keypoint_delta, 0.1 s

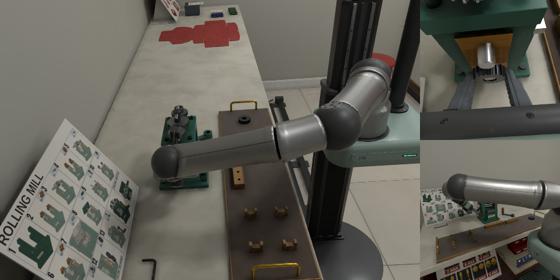R -126 634 781, -1 71 70, 100 1 1, 41. Base. Camera 718, -4 56 83, 100 7 0

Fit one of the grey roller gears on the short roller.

R500499506510500499490500499 B500500500
